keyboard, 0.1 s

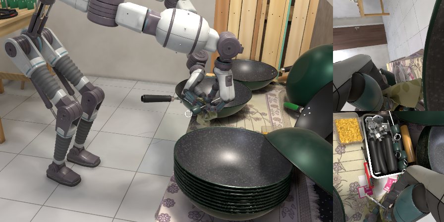R 185 614 1268, -44 76 48, 39 64 -66, 0, tips 20 49 153, 31 66 154, 6 68 155. L 166 655 1292, 54 50 -68, 78 0 62, 0, tips 18 -48 153, 31 -60 154, 4 -60 154. Base. Camera 1347, 1 46 89, 100 -2 0

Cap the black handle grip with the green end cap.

-
